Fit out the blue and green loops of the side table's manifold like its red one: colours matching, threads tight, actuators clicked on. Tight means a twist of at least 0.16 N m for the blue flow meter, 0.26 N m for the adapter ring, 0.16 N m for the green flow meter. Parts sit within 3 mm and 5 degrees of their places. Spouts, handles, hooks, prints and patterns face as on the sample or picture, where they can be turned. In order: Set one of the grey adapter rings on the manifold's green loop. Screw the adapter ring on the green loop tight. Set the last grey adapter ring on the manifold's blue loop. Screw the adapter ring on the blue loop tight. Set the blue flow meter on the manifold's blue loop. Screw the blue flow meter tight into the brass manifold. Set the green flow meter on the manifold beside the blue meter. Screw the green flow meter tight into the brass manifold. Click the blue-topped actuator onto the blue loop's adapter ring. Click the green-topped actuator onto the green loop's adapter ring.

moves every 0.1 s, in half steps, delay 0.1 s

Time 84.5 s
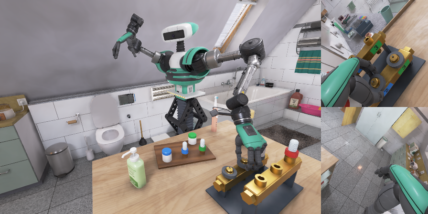C520 R447497490500600500410500455096t515488623i521606624m504606625r487607622l472604602e451479580 L570596361500600500495500600042t516482625i524426625m506425625r490459557l478459552e612503442

L500498500500552500500
L500498502500548500500r499498499
L500498500498546500500
L502496498498544500500e515520509
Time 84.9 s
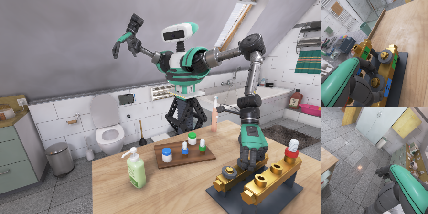C520 R447497490500600500410500455096t515488623i521606624m504606625r487607622l472604602e451479580 L570596361500600501532499595041t516481625i524426625m506425625r490458556l478459551e612499444

L502496498498542500500
L500498500498542502500t495491498
L500498500500542500500
L500500502500546500500
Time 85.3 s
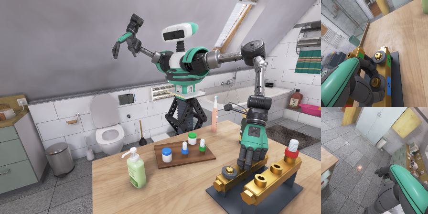C520 R447497491500600499410500455096t515488623i521606624m504606625r487607622l472604602e451479580 L570596361500600500558500581041t517482624i524425625m506426625r490457556l478459551e616506446

L498500502500560500500
L498500502500564500500
L497500504500542500500
hold
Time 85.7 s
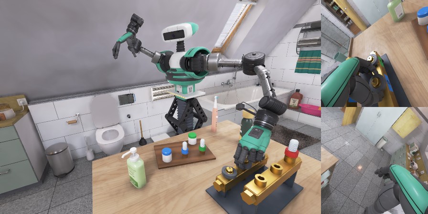C520 R447497490500600500410500455096t515488623i521606624m504606625r487607622l472604602e451479580 L570597362499600500585500553041t515482624i524425625m506426625r490457556l478459551e617518446

hold
hold
Lt498490499i499507499m500504499
L500500500500502500500t499484497i499509498m500507498r500500501
L500500500500512500500t499483497i499510498
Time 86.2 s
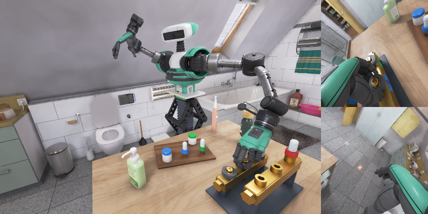C520 R447497490500600500410500456096t515488623i521606624m504606625r487607622l472604602e451479580 L570597362500600500586500550041t515481624i524425625m506426625r490457556l478459551e616519445

L500500500498522500500m500508498
L500500502498528500500r500500499
L500500502500528500500
L500500502500518500500
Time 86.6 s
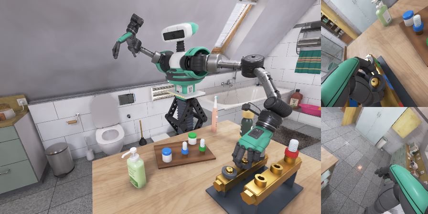C520 R447497490500600500410500455096t515488623i521606624m504606625r487607622l472604602e451479580 L570597362500600499593500537040t517481624i524426625m505427625r490457556l478459551e615521444

L500498502500508500500t496483496m501507498
hold
Lt494483496
Lt494481496i499512498m501508498
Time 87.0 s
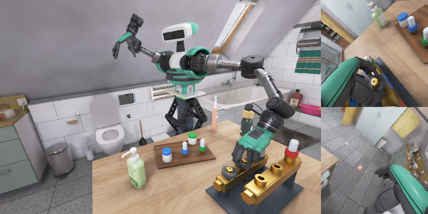C520 R447497490500600500410500455096t515488623i521606624m504606625r487607622l472604602e451479580 L570597362500600500595500532040t518481624i524426625m505427625r490457556l478459551e613522443

Lt494479495m501509498
L500500502500504500500i499513498
L500500502500512500500t495478495m501510497
L500500502500524500500
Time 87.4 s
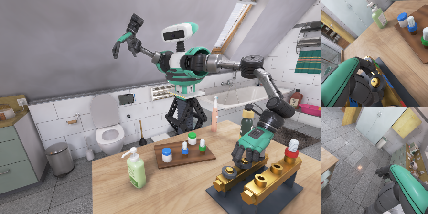C520 R447497490500600500410500455096t515488623i521606624m504606625r487607622l472604602e451479580 L570597362500600500595500531039t516480624i524426625m505427625r490457556l478459551e613522442

L500500500500530498500
L500500502500528498500
L500500502500518500500
hold
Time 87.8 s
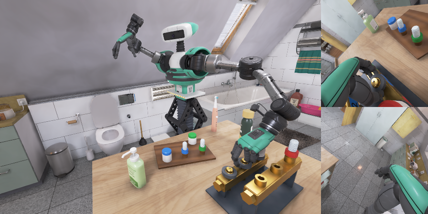C520 R447497490500600500410500455096t515488623i521606624m504606625r487607622l472604602e451479580 L570597362500600500599500514039t517480624i524426626m505427625r490457556l478459551e610523439

L500500502500504500500t494478494
hold
Lt494476494i498514497
Lt494474493i498515497m502511497
L500500502500506500500
L500500502500520500500m501512496
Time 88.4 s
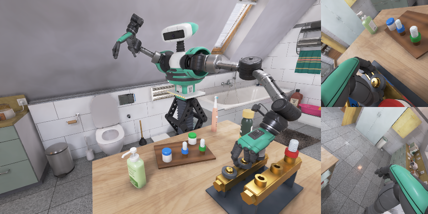C520 R447497490500600500410500455096t515488623i521606624m504606625r487607622l472604602e451479580 L570597362500600500599500512039t517480624i524426626m505427625r490457556l478459551e609523439

L500500502500532498500
L500500502500526498500
L500500502500514500500t492474492
hold
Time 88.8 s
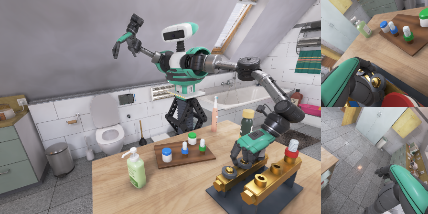C520 R447497490500600500410500455096t515488623i521606624m504606625r487607622l472604602e451479580 L570597361500600500600500499039t519481624i523426626m505428625r490457556l478459551e605523435

Lt489473492m502510497
L501500504500502500500t495480496i499512498m501508498
L499498504500494500500t497493499i500504499m501503499
L499498504500488500500t500501500i500499500m500499500
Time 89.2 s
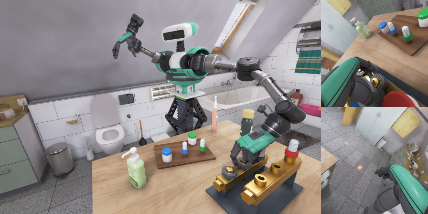C520 R447497490500600500410500455096t515488623i521606624m504606625r487607622l472604602e451479580 L570597361500600500600500498040t519481624i523425626m505427625r490457556l478459551e605523435

L501498504500490500500t500501500
Lt500501500i500498500m500498500
Lt500502500i500498500m500498500
Lt500505500i500495500m500495500r500501501l500501501
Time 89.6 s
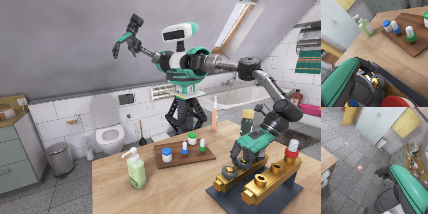C520 R447497490500600500410500456096t515488623i521606624m504606625r487607622l472604602e451479580 L570596362500600500600500505044t519483625i523424626m505425625r490457556l478459551e607523437

L500498500t498506500i500495500m501493500r500501502l501502503
Lt497504500m501495500r500502506l501502505
L500496500t497496500i501503500m501503500r500502509l501501508
L498486502500494500500t498494500i501505500
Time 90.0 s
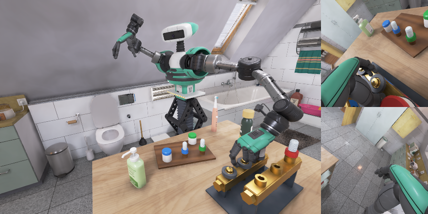C520 R447497490500600500410500455096t515488623i521606624m504606625r487607622l472604602e451479580 L570596362500600500600500505055t517488625i523419626m506418625r490459558l478461553e607523437

L493472507500488500500t499494500i500505500m500505500
L472468524500476500500m500501500
L446472546500466500500t501488498i499506499m500505499r500499498l500500498
L423480562500462500500t500499500i500502500m500501500r500500501l501500500
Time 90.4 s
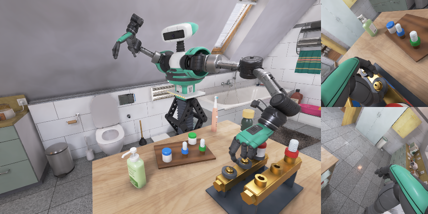C520 R447497490500600500410500455096t515488623i521606624m504606625r487607622l472604602e451479580 L567592364500600500599500514044t515482625i524424626m506424625r490460566l479461560e612522441

L409490572500462502500t500502500i501500500r500500501l500500501
L405498573502462502500i500498500l500500501
L407500574502460500500e505448509
L411500570502462502500
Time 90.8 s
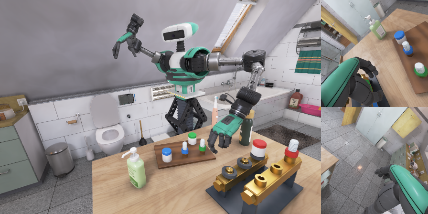C520 R447497491500600500410500455096t515488623i521606624m504606625r487607622l472604602e451479580 L550590377501600499591500541041t515481624i524425625m506425625r490460566l479461560e619514448

L416500567502468502500
L422502564502472502500e485492483
L427506559502470500500e489520482
L437508548502468502500
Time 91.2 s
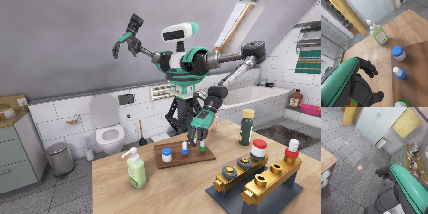C520 R447497490500600500410500455096t515488623i521606624m504606625r487607622l472604602e451479580 L532590391501600500579499562042t515482624i523425625m506425625r490460566l478461560e616506446

L456514533500470500500
L475514518500474500500
hold
hold
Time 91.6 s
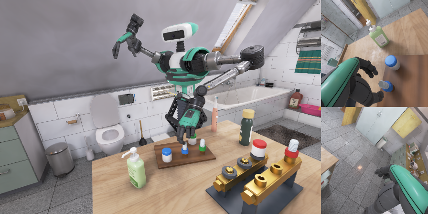C520 R447497490500600500410500455096t515488623i521606624m504606625r487607622l472604602e451479580 L522592399500600500564500577042t515482624i523425625m506425625r490460566l478461560e613511442

hold
hold
L500512502
L500526502
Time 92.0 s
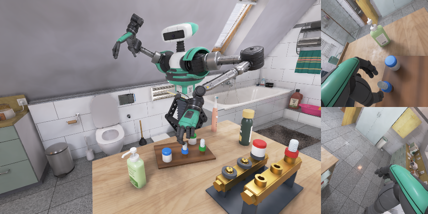C520 R447497490500600500410500455096t515488623i521606624m504606625r487607622l472604602e451479580 L522593399500600500562500578042t515482624i523425625m506425625r490460566l478461560e612512441

L500534502
L502538500
L500538500
L500538500t500496500i500502500m500502500
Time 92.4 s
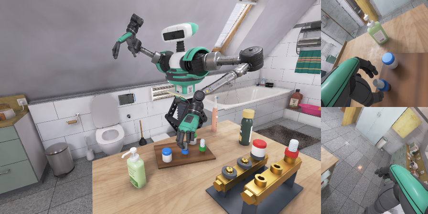C520 R447497490500600500410500455096t515488623i521606624m504606625r487607622l472604602e451479580 L522599399500600500563500578042t515482624i523425625m506425625r490460566l478461560e610513440

L500534502t500494500i500508500m500508500
L500528502i500510500m500510500
L502516500t500495500i500504500m500505500
Lt500496500i500504500m500504500
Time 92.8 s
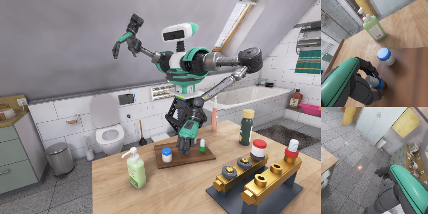C520 R447497490500600500410500455096t515488623i521606624m504606625r487607622l472604602e451479580 L522606399500600500562500578031t515477624i523432625m506431625r490460566l478461560e608514437

Lt499500500i501500500m500501500
Lt501485496i499509498m500508497r500500498l500500499
Lt503470489i498516495m499515494r500500497l501500497
Lt504465485i497518493m499518492
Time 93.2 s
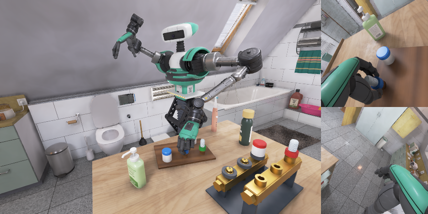C520 R447497491500600500410500455096t515488623i521606624m504606625r487607622l472604602e451479580 L522607399500600500563500578027t515475624i524434625m506434625r490460566l478461559e607514437

Lt503469488i498516494m499516493r500500497l501499497
Lt503471489i498517495r500500497l501499497
Lt502473490i498516495m500515494
Lt502477492i498513496m501513495r500500497l500500498
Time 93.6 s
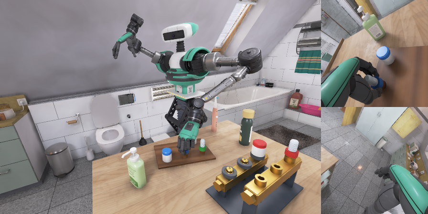C520 R447497490500600500410500455096t515488623i521606624m504606625r487607622l472604602e451479580 L522607399500600500562500578023t516473624i524434625m505435625r490460562l479460556e607514437

L498498500t501481495i498511497m501510497l500500498
Lt501485496i499509497m501508497r500499497l500500498
Lt501487497i499508498m500507498l500499498
Lt501489497i499506498m500506498r500499498
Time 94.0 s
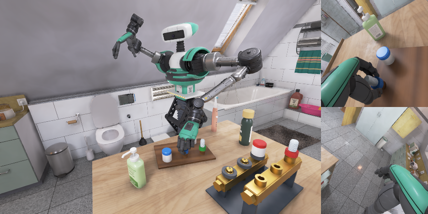C520 R447497490500600500410500455096t515488623i521606624m504606625r487607622l472604602e451479580 L522607399500600500563500578024t515474624i524435625m506435625r490460559l479460553e607514437

Lr500499498l500499499
Lt501486496i498507498m500507497l500499499
L500488500t501482496i498509498m500509497r499499499
L500472500t502479494i498511497m500510496r499498499
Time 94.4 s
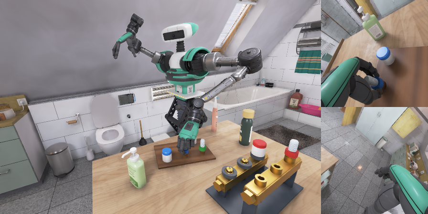C520 R447497490500600500410500455096t515488623i521606624m504606625r487607622l472604602e451479580 L522607399500600500563500578025t515474624i524435625m506435625r490458556l478458551e607514437

L500448500500488500500t502477494i498512497m499511496
L500422500500468500500t502479494i498511497m499510496e521502518
L502404500500450500500t502481494
L504396499500442500500t501483495i499510497m500509497
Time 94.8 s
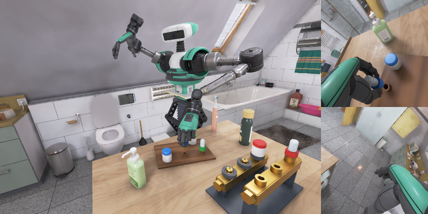C520 R447497490500600500410500455096t515488623i521606624m504606625r487607622l472604602e451479580 L522594399500600500550500587024t515474624i523435625m506435625r490457556l478458551e610513440

L512400490500436498500t501485496i499509497m500508497
L522412475500432498500m500507497
L537432460502432500500t501486497i499508498
L554454442502430500500t501486496
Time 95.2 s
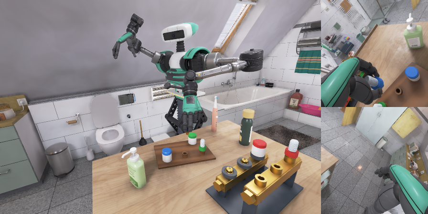C520 R447497491500600500410500455096t515488623i521606624m504606625r487607622l472604602e451479580 L525575396500600500505500600025t515474624i524435625m506435625r490457556l478458551e610514439

L571474429500430498500t501484496
L581488418500430498500
L586496411500432500500e489510490
L588500409500432500500
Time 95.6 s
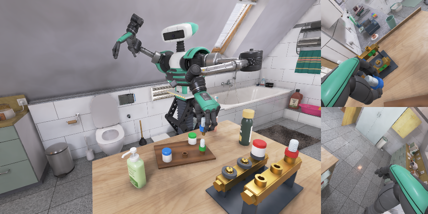C520 R447497490500600500410500455096t515488623i521606624m504606625r487607622l472604602e451479580 L541570381500600500456499590025t515474624i524435625m506435625r490457556l478458551e608514438

L588500409500430498500
L588500411500430498500
L588500411498432498500
L588500409498436498500
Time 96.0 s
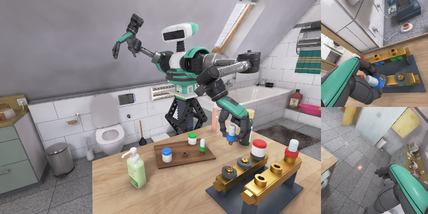C520 R447497490500600499410500455096t515488623i521606624m504606625r487607622l472604602e451479580 L559570362499600501418499557025t515474624i524435625m506435625r490457556l478458551e603515434

L586502413498440500500t502485497
L578506420498446500500
L563512438498450498500
L541516458498452498500t501486496m501506498
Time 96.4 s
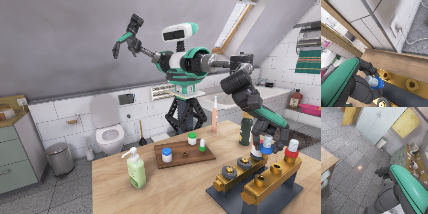C520 R447497490500600499410500455096t515488623i521606624m504606625r487607622l472604602e451479580 L577571345499600501402499518025t516475625i524435625m506435625r490457556l478458551e591517427

L522514477498464498500t501488497i498507498
L508506491498482498500t501489497i498506498m500505499
L502500498
Lt501488497
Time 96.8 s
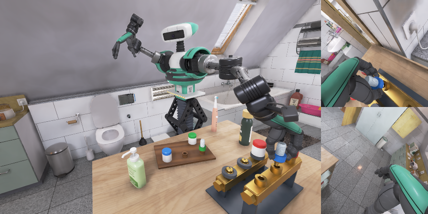C520 R447497490500600500410500455096t515488623i521606624m504606625r487607622l472604602e451479580 L581573340500600500400500497025t516475624i523435625m506435625r490457556l478458551e577519423

Lt501486497i499507498m500506498
Lt501485496i499508498m500507497
L500500500t501484496
L500506500
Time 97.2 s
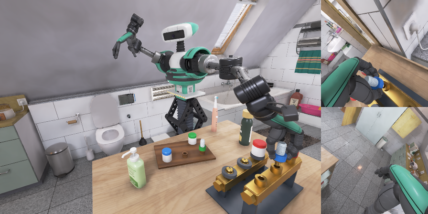C520 R447497490500600500410500455096t515488623i521606624m504606625r487607622l472604602e451479580 L581573341500600500400500497025t516475624i524435625m506435625r490457556l478458551e577519423

L502510500t501485496
L504514503
L502516502
L500518500
